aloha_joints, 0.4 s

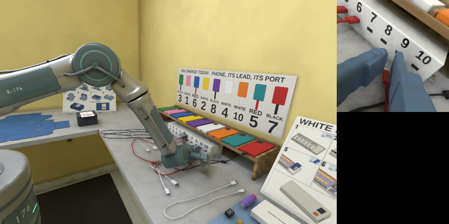R joints -1 63 86 119 52 20, 808 174 33, 63 71 -32, 77 -63 13, 10. Torso joints 143. Base. Camera 516 -496 426, 20 94 -28, 98 -20 4
[-0.016, 1.096, 1.497, 2.078, 0.916, 0.341, 0.11, 0.143, 0.000, 0.000, 0.000]

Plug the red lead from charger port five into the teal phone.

[0.021, 1.059, 1.543, 2.046, 0.937, 0.343, 0.43, 0.143, 0.000, 0.000, 0.000]
